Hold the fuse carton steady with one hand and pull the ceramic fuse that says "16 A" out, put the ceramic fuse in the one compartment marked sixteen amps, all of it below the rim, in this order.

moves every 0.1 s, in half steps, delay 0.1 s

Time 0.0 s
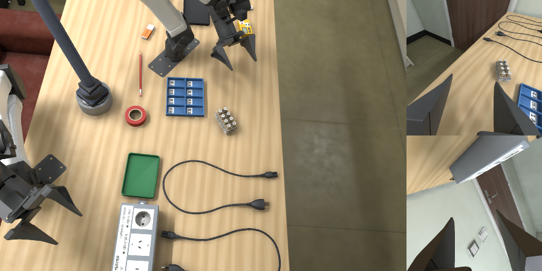C564 R448703284580525445560473575075 L553705408542544421409515461075

hold
R507500503506498501500 L500498498505504495500
R516498509516496501500 L499498492516512485500
R530496523531490505500 L495500485528522473500
R545490537544484507500 L490504475538532463500
R559490547553482511500 L485508472543540456500
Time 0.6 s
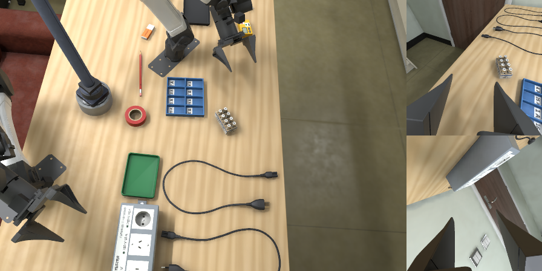C564 R453704288582536455556463574075 L551706405539549422409530473075

R568496551560482516500 L483512472546544451500
R575496556558482520500 L484512476546548449500
R581494557557484523500 L484508478546550447500
R585490560553486523500 L485504482543550446500
R592490563553488525500 L485502484543550446500
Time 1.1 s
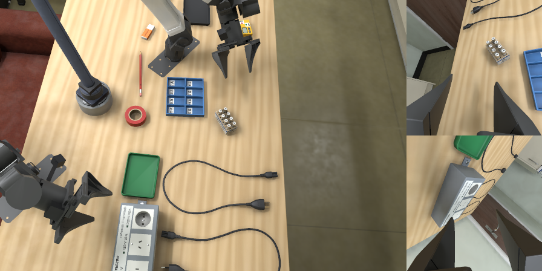C564 R467704301578562490555441560075 L548708400533561428424562517075

R599492568551488526500 L487502486541548446500
R604496573549488528500 L489502486539550445500
R607498577550490530500 L489500486537550445500
R607498581550494530500 L492498487537552443500
R604500586548496532500 L496494487535552441500
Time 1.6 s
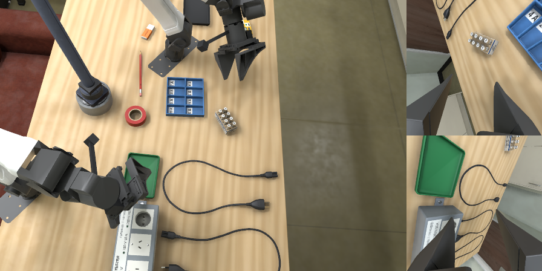C564 R488703317563575521564435540075 L544710397532567434465574558075

R601506590549498534500 L498494486532552440500
R597508593547500539500 L497494484532554440500
R593508594548504541500 L497496482530554440500
R591508594546506541500 L495502481531554442500
R593510594546508543500 L490512479531556444500
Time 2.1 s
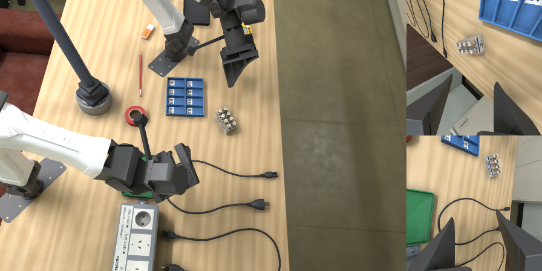C564 R508704336543577547581444518075 L542711394534569436520561577075

R595514591544510545500 L488518480531558446500
R594516587545512547500 L486522480530558448500
R592518586543514547500 L482526481530558450500
R586522585539516550500 L480526479530558450500
R577524582533516549500 L481524481528556453500
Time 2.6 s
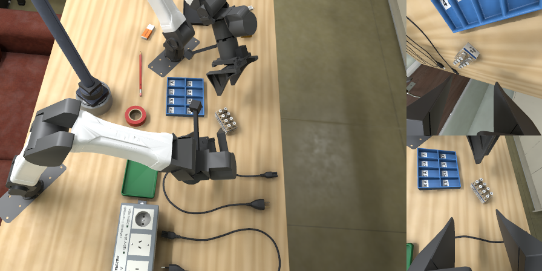C564 R528707353524570567596471496075 L539715389534570437569527567075

R566524576528516546500 L483520483525550457500
R549522563521512537500 L487516486519540466500
R534518547513508528500 L490514490514530475500
R522514531507504519500 L495510493509520482500
L497508496
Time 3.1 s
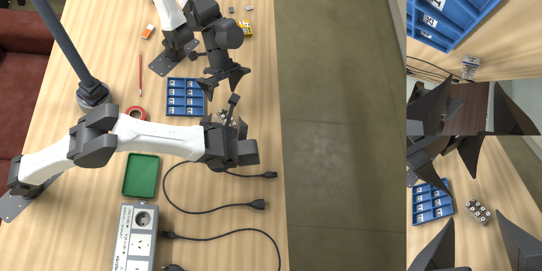C564 R539710365513566574599497485075 L536718386532571438588501547075

R504506510
hold
R501504506503500504485
R501506506 L498510498500502500500
R503506504502500502481 L497520494501502504491
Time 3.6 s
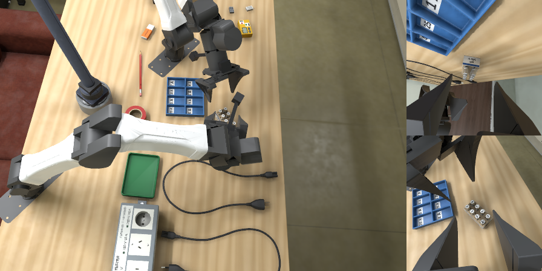C564 R539710365513566574599499484060 L536718386533571438589500546075

R503506504 L498530486501502506500
R504510501502500502485 L498538476499504506493
R504512499 L499542472
R504514499502500502485 L501546469497504505500
R504512499502500502500 L503542471
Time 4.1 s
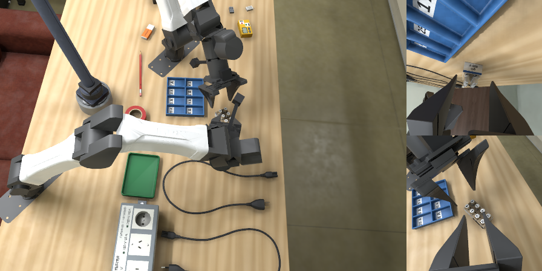C564 R539711365513566574599499484015 L537725382530572437589502545060

R504512499 L506538475
R504512499 L505530481
R504514497502500502500 L504522487500500500484
R504514497 L501516494
R506514497 L498510498502498500477
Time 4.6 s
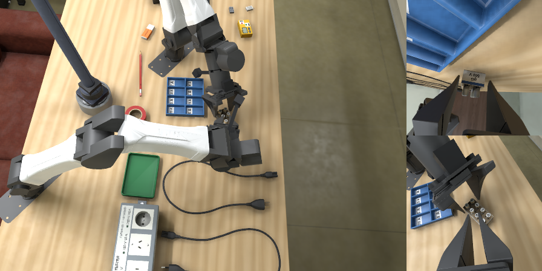C564 R539713364512566574599500484015 L538730378529571436590503544044

R506514497504500501500
R508512497
R507512495504500501500 L496506501500496502500
R509510494 L496502499500490500500
R507510495 L497498492500476500490
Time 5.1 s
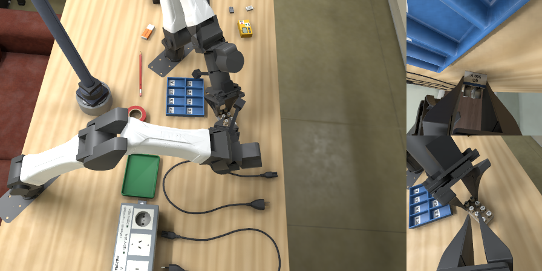C564 R540715364511565575599502484015 L538730377531571437589503546035

R506510497502500502500 L498494486500462498500
R506510497 L497494482500452498500
R506510497 L497494482500446498500
R502514498 L495494483500442500500
R497520496503500504500 L493494485500440500500
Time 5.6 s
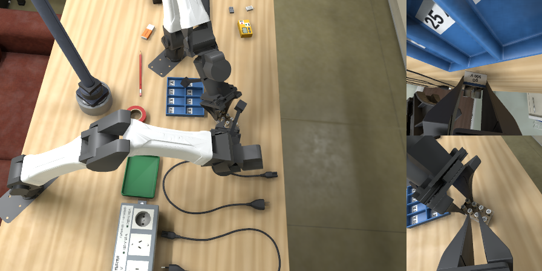C564 R541716364511565575599502484015 L536730375549572451569503573035

R495526497 L491494485500442500500
R494528499 L491494485500444498500
R494528499 L491492485500452498500
R498524498 L494492487497464496500
R498522498 L495500495502478498500
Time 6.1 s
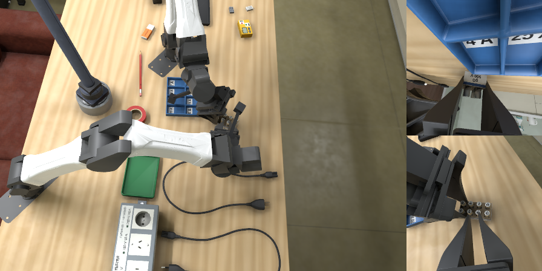C564 R540719364511565575599503483015 L534730373563573471539502592035

R498522498 L493512505506490501500
R498522498 L493520515511496504500
R498520498501500504500 L489530528515500507500
L487534533518502509500
L485534533
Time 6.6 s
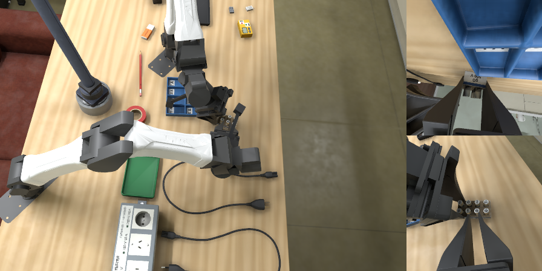C564 R540720364511565575599503483015 L534730373565572476533502594035

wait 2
R500518498503500506500
R500518498503502506500
R502520500505502505500
R504520501505504505500
R503526506505504505500
R502528510505502505500
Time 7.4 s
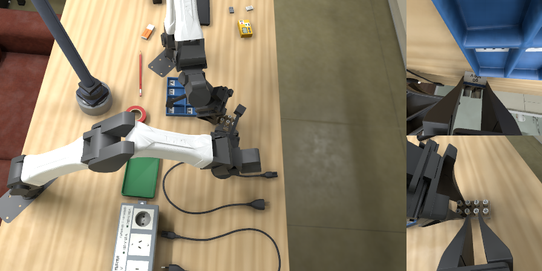C564 R541721364511564576598504483015 L534730373565572476533502594035

R500532514505502503500
R499532516
R497532519501502504500
R497528517
R498528514499500504500
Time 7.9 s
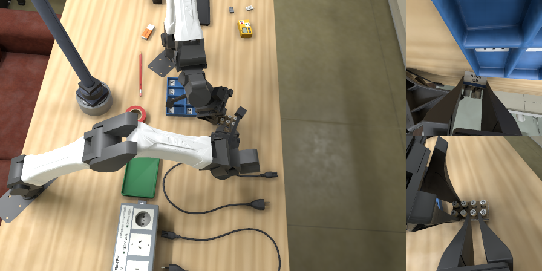C564 R542724366512563577598504481015 L534730373565572476533502594035

hold
R499522504
hold
hold
R499516504498500502492
hold
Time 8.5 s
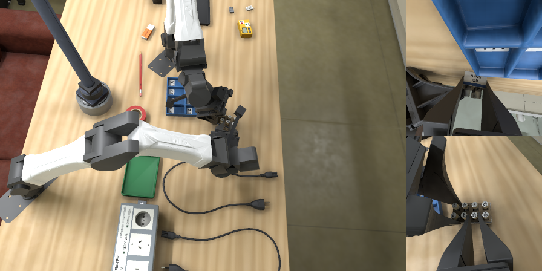C564 R542726367512563577598505481015 L534730373565572476533502594035

R498518502
R496518503498500502497
R497510505
R496498503500500502497
R499482504500500500497
R503464506501500496497
R505448505503498491497
R507438507504498489497
R507430507504498487497
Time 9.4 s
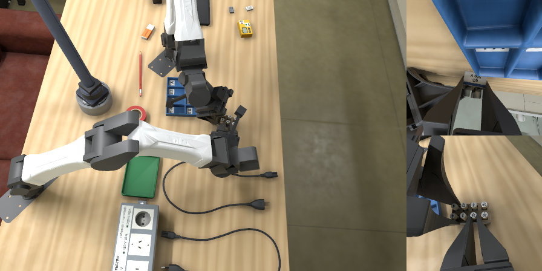C564 R542725367512563577598504481009 L534730373565572476533502594035

R507422507506498487497
R507416505506498487497
R507416507506498487497
R505420507504498487497
R501432504503498493497
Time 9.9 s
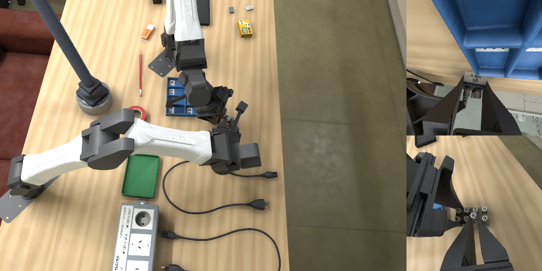C564 R542718367514562577598503481009 L534730373565572476533502594035

R496446503504498497497
R496456503502498500497
R499462504502498498497
R501464504501498496497
R500472502501498496497
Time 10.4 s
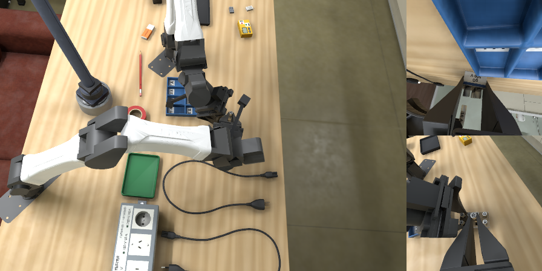C564 R542711367513562577598503481009 L534730373565572476533502594035

R500476502503498495497
R501478504503498495497
R499478506
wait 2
R500484498499498494500 L493518519509508505500
R501488492497500494500 L501502508500516502500
R498492490495498493500 L504500510498528500500
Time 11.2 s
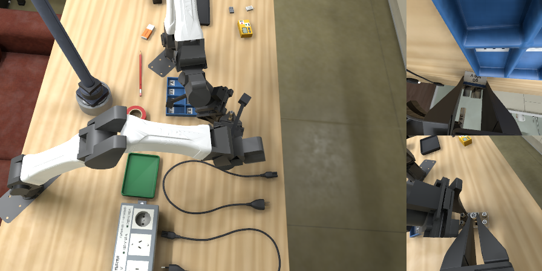C564 R542711366514563577598502481009 L534730373565572475534502594035

R496492487494496489500 L504500513498540500500
R492492479493494485500 L509500515500548498500
R491492471491494483500 L511498514499554496500
R488494466488492480500 L513498514499556496500
R482492465486490476500 L511498516497556496500
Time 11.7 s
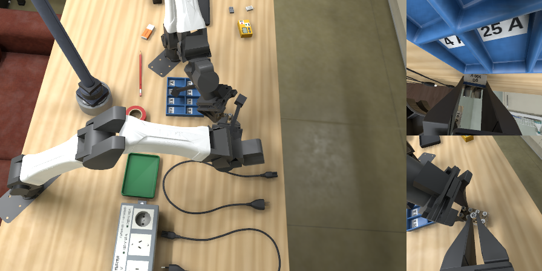C564 R541712363516565574599494484009 L536730375554571455562503579035

R474492464481488473500 L511498514497556496500
R466488467478486469500 L510500512497554496500
R458484471476482468500 L510500509497546496500
R451480476474480466500 L508500509497534496523
R443478487470476465500 L503500508498520498500
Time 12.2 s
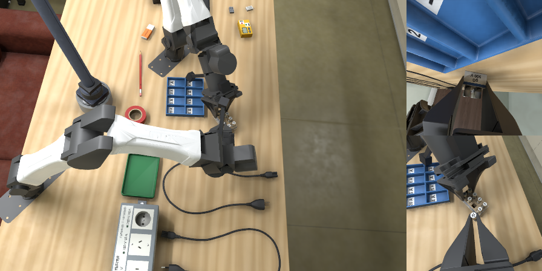C564 R534711357521571567597474497009 L537730377534570437587503550035

R437478497467472461500 L503500504498510498500
R435478511465470459500 L504492499
R436480527464466457500 L505482495497502496500
R442488542462464458500 L504470497
R454498551461462460500 L504456499
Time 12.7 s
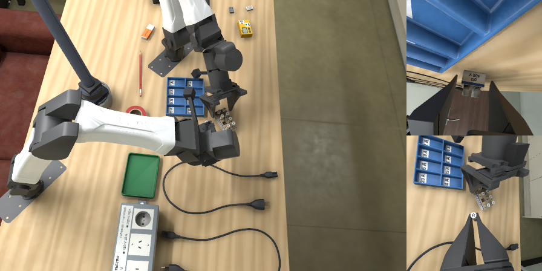C564 R522708359529579554584451526009 L538729378530570435590503544058

R469504556461462462500 L504440501
R480510560459460462500 L507428505
R489518567459458464500 L521426515498496498500
R496526572458458467500 L537432528500490498506
R501528577460458466500 L560448544502480502500
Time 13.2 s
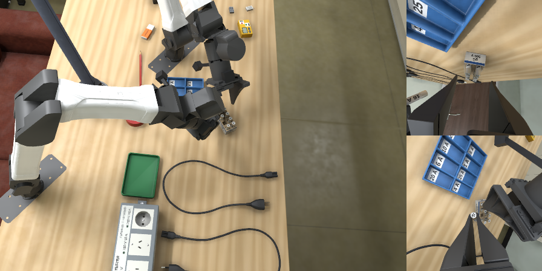C564 R516711371537584540557446562009 L540717379531569435589502545058

R508530582460458466500 L579462557505474503507
R507532586462460468500 L594468565504468501500
R507532588462460470500 L601470568502466502500
R505532590465460472500 L599472568502466500500
R505532588465462472500 L592474565502468500505
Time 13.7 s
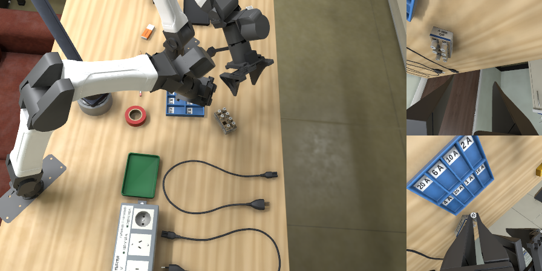C564 R516717386545585529526457586009 L555711391542571443579501561070

R500530583469466475500 L572480553502476500500
R498526573474472480500 L551486538500482500500
R498520557481478485500 L528490522
R499516543488484488500 L514494510
R500512526
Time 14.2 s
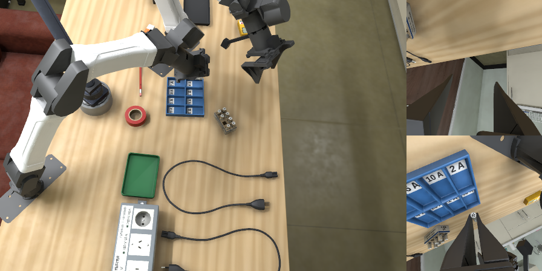C564 R515723403553582522498475597009 L570707401552571452567501574075

hold
hold
R507500507
R507502505
R504516497498498502500
R501532492497498507500
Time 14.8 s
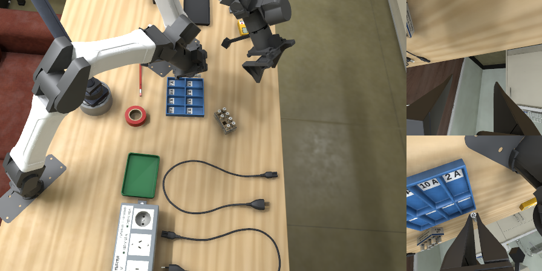C564 R515724404553582522495477597009 L570707401552571453567501574075

R498544490499498508500
R502548487499498508500
R504550487
R505548491
R501542494
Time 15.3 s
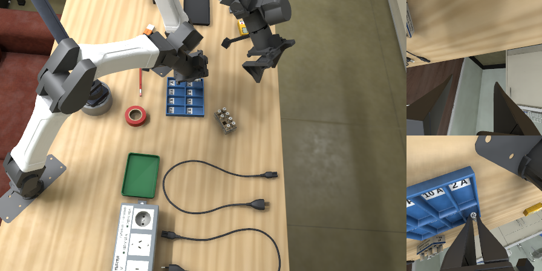C564 R515730403550583523495477597009 L570707401552571453567501574075

R501534494498498502497
R499524496498498502497
R499520496
R499520494499500504497
R499520494499500504497
R497520494496500503497
R497520494496500503497
R499520494497500505497
hold
R497520494496500503497
R497520494496500503497
R499520494497500505497
R499522494497500505497
R497520494496500503497
R497520494496500503497
R499520494497500505497
R499522494497500505497
R497520494497500505497
R497520494496500503505
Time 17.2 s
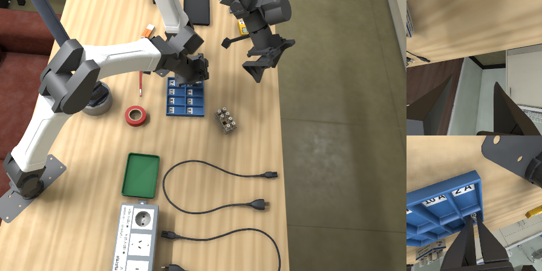C564 R516732403550583523494477597009 L570707401552571453567501575075

hold
hold
hold
R499516494
R503494495500500500500
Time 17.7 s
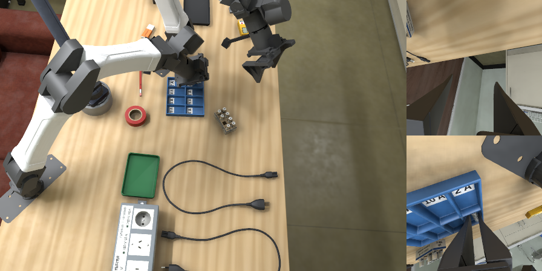C564 R516732403550583523494477597014 L570707401552571453567501575075

R508468499502500498500
R510454496504498497500
R507444495
R495440485502500498500
R481432475502500498500
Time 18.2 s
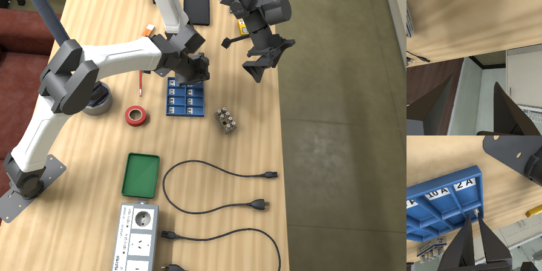C564 R515728401549584523494477597014 L570707401552571453567501575075

R468420465
R453416453
R444424447
R442434443498500502531
R451450452
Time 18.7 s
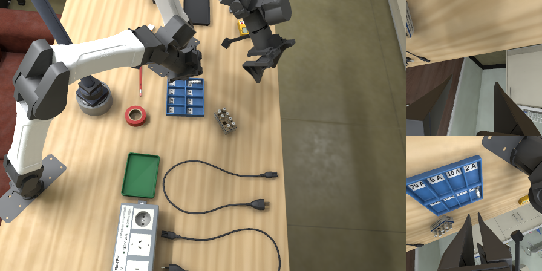C564 R508713394551582524494475597015 L570707401552571453567501575075

R463462464
R478476477
hold
hold
hold
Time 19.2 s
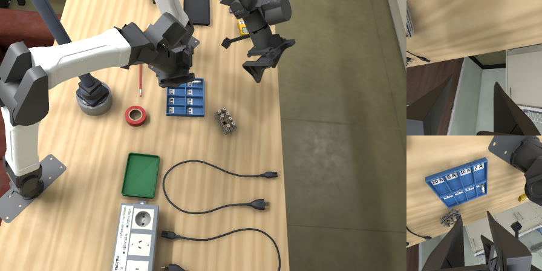C564 R503708389550583523495476597045 L570707401552571453567501575075

hold
hold
hold
hold
hold
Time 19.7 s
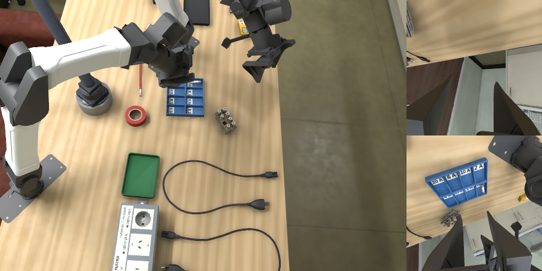C564 R503708389550583523495476597045 L570707401552571453567501575075

hold
hold
hold
hold
hold
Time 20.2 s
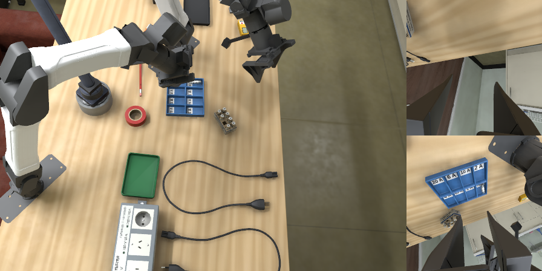C564 R503708389550583523495476597045 L570707401552571453567501575075

done
